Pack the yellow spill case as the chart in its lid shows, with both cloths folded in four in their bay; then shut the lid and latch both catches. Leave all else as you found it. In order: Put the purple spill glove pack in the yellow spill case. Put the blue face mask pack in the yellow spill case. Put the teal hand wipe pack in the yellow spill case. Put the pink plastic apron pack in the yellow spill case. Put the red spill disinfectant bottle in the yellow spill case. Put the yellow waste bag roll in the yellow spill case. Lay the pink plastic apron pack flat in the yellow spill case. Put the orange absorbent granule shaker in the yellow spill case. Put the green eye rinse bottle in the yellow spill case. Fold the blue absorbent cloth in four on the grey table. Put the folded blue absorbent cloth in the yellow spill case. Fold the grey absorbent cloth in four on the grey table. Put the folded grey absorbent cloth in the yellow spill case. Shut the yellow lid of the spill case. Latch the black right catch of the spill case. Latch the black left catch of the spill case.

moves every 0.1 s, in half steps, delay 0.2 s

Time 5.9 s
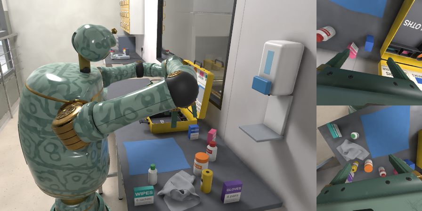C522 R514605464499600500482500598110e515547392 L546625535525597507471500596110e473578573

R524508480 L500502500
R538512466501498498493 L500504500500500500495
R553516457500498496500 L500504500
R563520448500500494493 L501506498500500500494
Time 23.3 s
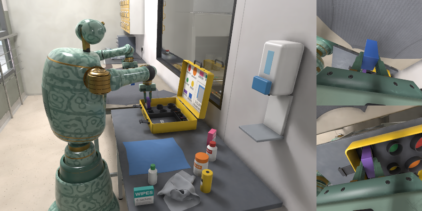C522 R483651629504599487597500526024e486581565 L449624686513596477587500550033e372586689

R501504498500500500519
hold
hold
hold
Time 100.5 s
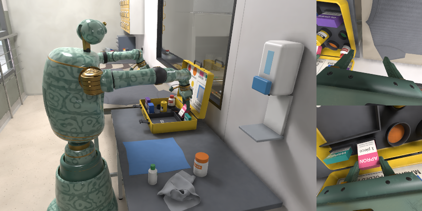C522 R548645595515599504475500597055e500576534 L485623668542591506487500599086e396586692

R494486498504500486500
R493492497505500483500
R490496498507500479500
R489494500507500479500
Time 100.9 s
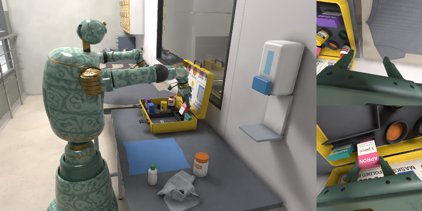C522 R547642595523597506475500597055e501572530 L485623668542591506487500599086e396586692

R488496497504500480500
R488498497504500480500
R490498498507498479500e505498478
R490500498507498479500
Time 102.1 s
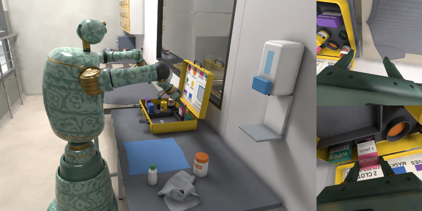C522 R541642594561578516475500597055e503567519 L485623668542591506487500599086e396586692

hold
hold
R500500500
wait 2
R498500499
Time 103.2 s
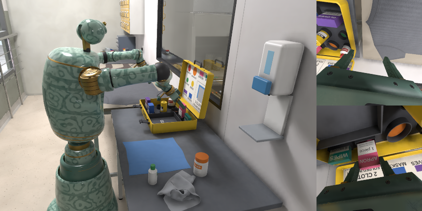C522 R541643593561577516475500597055e503568519 L485623668542591506487500599086e396586692

R498516499
R498514499
R498514499
R500510500
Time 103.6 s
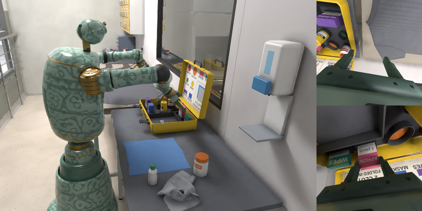C522 R541647594561577516475500597055e504571520 L485623668542591506487500599086e396586692

R500504500
hold
hold
R498500499500500500513
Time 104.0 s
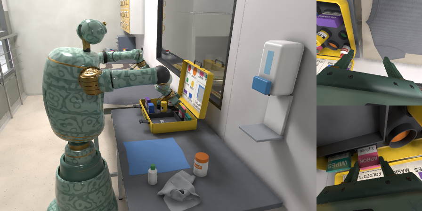C522 R541649594561577516475500597055e504572521 L485623668542591506487500599086e396586692

hold
hold
hold
hold
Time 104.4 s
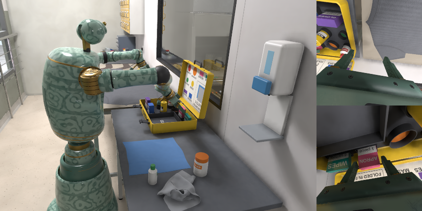C522 R541649594561577516475500597068e504572521 L485623668542591506487500599086e396586692

hold
R496492498
R493484497
R487472495
R481462494
R474450494
R469444491
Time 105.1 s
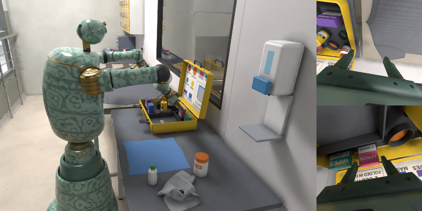C522 R540646593561577516475500597068e504570520 L485623668542591506487500599086e396586692

R457454484498498506500
R443466476495494511500
R429476468494490515500
R420484464492488518500
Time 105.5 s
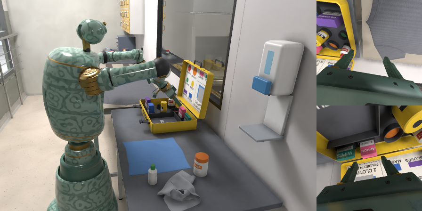C522 R533636591560578516474500597068e503561516 L485623668542591506487500599086e396586692

R417488461490488520500
R417488461490488520500
R415488460491486520500
R415488460491486520497
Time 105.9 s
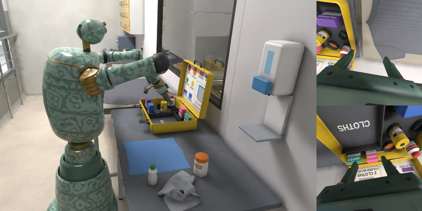C522 R516631583549585517466501594068e502555509 L485623668542591506487500599086e396586692

R417488461491488520500
R417488461491488520500
R426490465493490517500
R439490470494492515500
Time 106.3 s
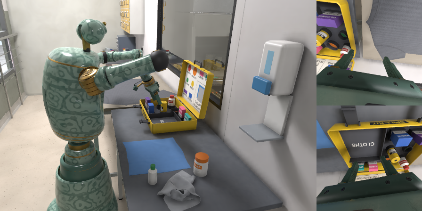C522 R498628575535592515456501590065e501551502 L485623668542591506487500599086e396586692

R455492479495494511500
R472496488497494507500
R485498494
hold
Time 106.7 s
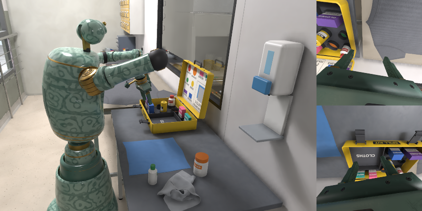C522 R485626568525596513450501587065e500549498 L485623668542591506487500599086e396586692

hold
hold
B500498497
B502490488
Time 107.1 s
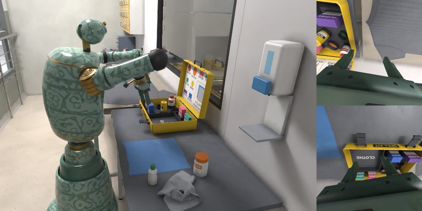C522 R484626567523596513449500586065e500549498 L485623668542591506487500599086e396586692

B503480475
B504469461
L501496492502500501500 B505460450
B506452441
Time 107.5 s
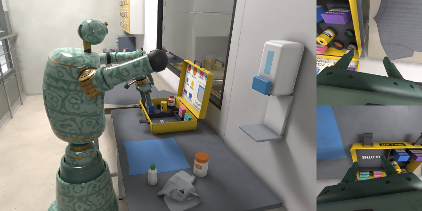C522 R486626560523597512452501588065e500549490 L491623661542591504491500600086e403586687

B506446434
B506441427
L500498496 B506440425
B506440425
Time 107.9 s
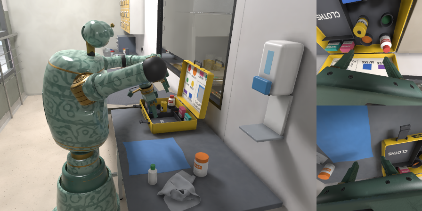C522 R497626519525597507471501596065e497549453 L522623616542591496511500599086e436585664

B506442429
B506446434
B505452441
B505461451
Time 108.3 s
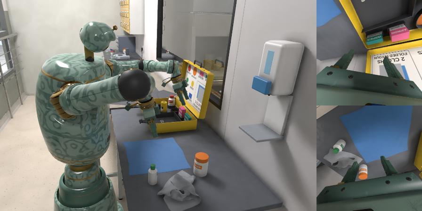C522 R498626471526597502493500600065e484549407 L544623561540591487532500595086e472586626

B504471463
B503480476
B501491490
hold
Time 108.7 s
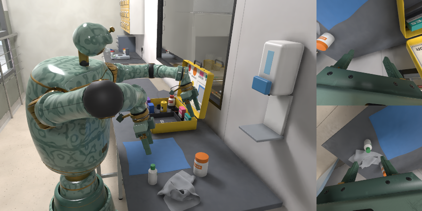C522 R494626444526597499506500600065e469549378 L551623527538591482544499590086e491585597

hold
hold
hold
hold
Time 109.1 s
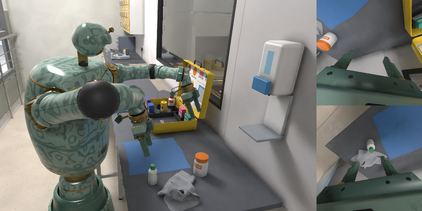C522 R493626441526597498507500600065e467549374 L552623523538591481546500589086e492585593

hold
R499500502 L497500492
R500502500 L496502479
R499506502 L494506458
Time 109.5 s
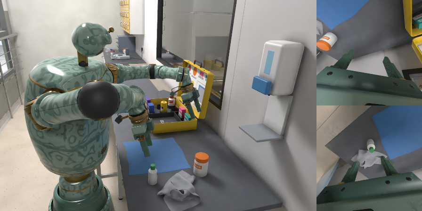C522 R493626441526597498507500600065e467549375 L552623523538591481546500589086e492586593

R498508504 L492508442501502503500
R500512504 L489510428
R500514504 L487512417
R500518506 L487512412
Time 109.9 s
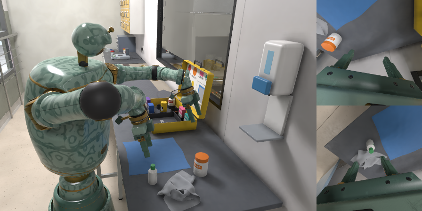C522 R493628442526597498507500600065e468550375 L550625513536591481546500589086e497586588

R499520508 L487510412501502503500
R501520509 L487512412
R501520509 L487512412
R499518508500498500500 L486512414499502502500
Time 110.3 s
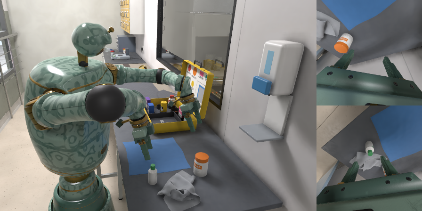C522 R494632443526597498507501600065e470552377 L548627494535592482547500588086e505587574

R498514506 L485510416499502502503
R500512504 L487510423
R500510504 L488508434500500500500
R498506504 L493506456
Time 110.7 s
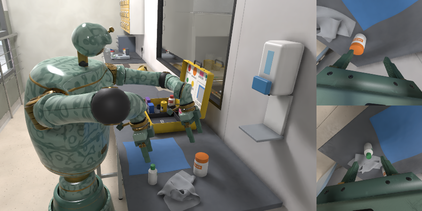C522 R494636444526597498507501600065e473554379 L546630475534592482548500588089e511588557

R498502504 L496502474500502500500
L496500488
hold
hold
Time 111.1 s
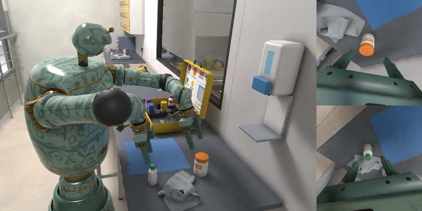C522 R494637445526597498507501600065e474555380 L544632466533593482548500588089e512588547

hold
hold
hold
R499500497 L498500499
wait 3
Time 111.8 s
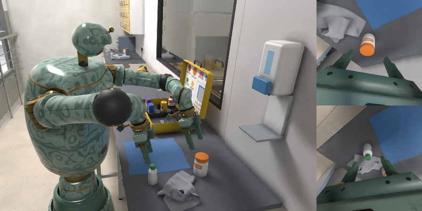C522 R494637445526597498507500600065e474555380 L544632466533593482548500588089e512589547

R500518496 L505516493
R503538493502500501500 L509536489
R508548492 L513552486
R510548496 L515558485500500500500
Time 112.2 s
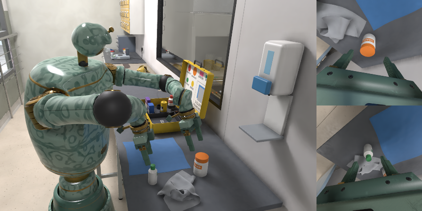C522 R494640444526597498506500600065e474556379 L545634465533593482548500588089e512589546

R510546498 L516558487
R509542499 L517552490
R509538499 L515544491
R507530499 L511534494
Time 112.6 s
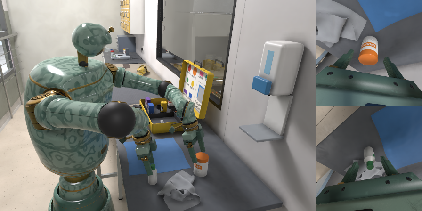C522 R496651443525597499507500600065e476563380 L549647462533593482548500588089e511597542

R504520500 L506524496
R502510501 L503514497
L503506499
R500500500
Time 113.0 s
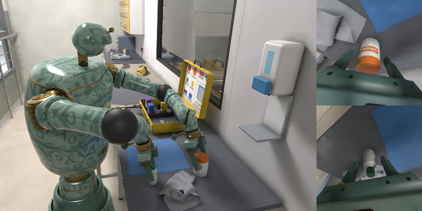C522 R498656443525597499507500600065e477568381 L551653461533593482548500588089e510601539

hold
hold
R499498502500500500494 L500498500500500500494
hold
L498498499500500500494
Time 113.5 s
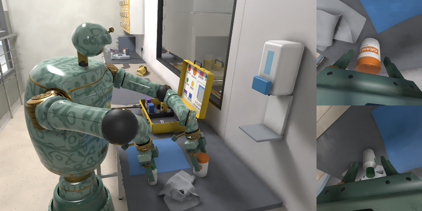C522 R498657443525597499507500600065e478569381 L551654461533593482548500588089e510602539

R498500499500500500494
L499500502500500500494
R498500499500500500494 L499500502
L499498502500500500494
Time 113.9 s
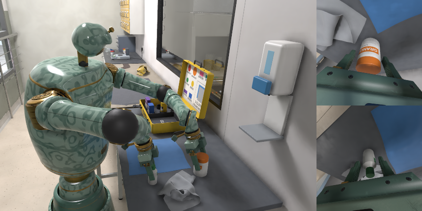C522 R498657443525597499507500600053e478569381 L551654460533593482548500588079e510602539

R500498500501500498494 L498498499
L500498500500500500494
R500500500500500500494
L500500500500500500494
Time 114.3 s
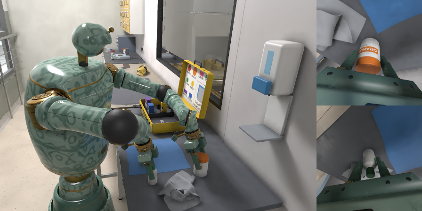C522 R498657443526597499507499600041e477569380 L551654461533593482548500588067e510602539

R497500501500500500494
L498500499500500500494
R500500500500500500494
hold
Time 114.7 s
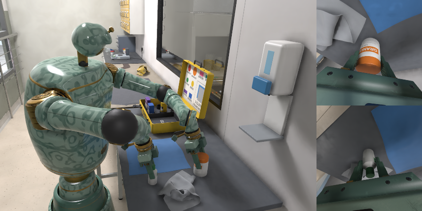C522 R498657443526597499507499600036e477569380 L551654461533593482548500588057e510601539

hold
hold
R500494500 L500496500
R500484500 L500490500
R497470501 L500480500
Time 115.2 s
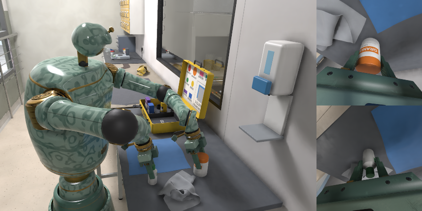C522 R498657443526597499507499600035e477569381 L551654461533593482548500588057e510601539

R497458501 L497470501
R497446501 L497462501
R500438500 L500454500
R498436499 L500450500
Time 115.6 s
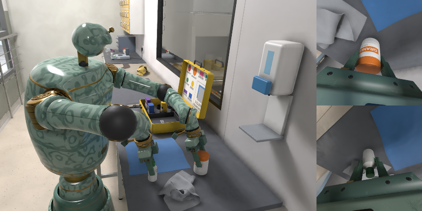C522 R498651443526597499507499600035e476565380 L551651461532593482548500588057e510600539

R497438497 L500448500
R492450477 L500448500
R486460455 L498448499
R480470435500498500500 L493450501500498500500
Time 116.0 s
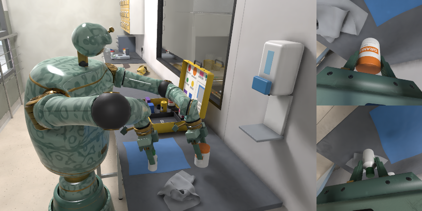C522 R498638443526597499506499600035e472556378 L551641461533593482548500588057e512594539

R477478425 L485454505500496500500
R476480423 L472460514500492500500
R475480425497498501500 L460466522500490500500
R478482432 L455474524500488500500
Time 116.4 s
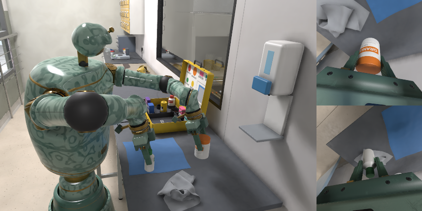C522 R494631430526597500505499600035e459553365 L550630461533593482547500588057e513588540

R483484443 L458480522502490501500
R487490460 L470486515502492501500
R492494477 L483492510
R498496490 L491496505499498502500
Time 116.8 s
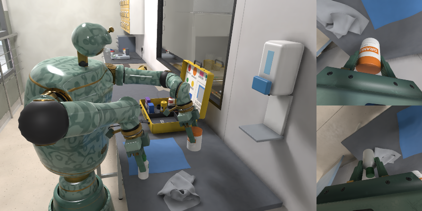C522 R490627415526597500504499600035e443554354 L541624466535593485540500592057e513583545

R499498497
hold
hold
hold
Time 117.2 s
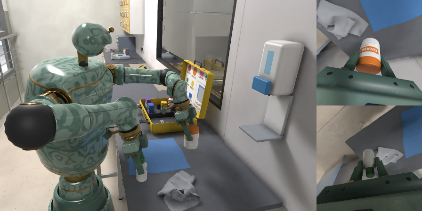C522 R489626412526597499504500600035e439555352 L539624467534593486538500593057e513581546

B499505506
B498513518
B497522530
B495532542
B493540552
